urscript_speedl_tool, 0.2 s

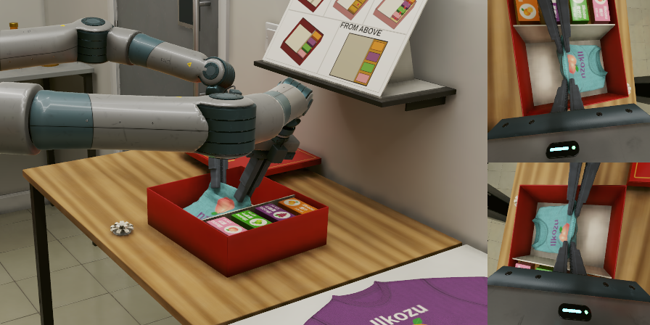R 9 628 1557, -38 91 15, 78 23 58, 6. L -47 629 1633, 3 91 -41, -78 -23 -58, 6. Base. Camera 714, 1 33 94, 100 -2 0

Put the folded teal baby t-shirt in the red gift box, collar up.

speedl(in_tool([-0.007, 0.066, 0.026, -0.03, -0.03, -0.01]), a=5) # right
rq_move(247) # right
speedl(in_tool([-0.010, -0.067, 0.023, 0.01, 0.00, 0.01]), a=5) # left
rq_move(245) # left
set_base([0.000, 0.000, 0.00])
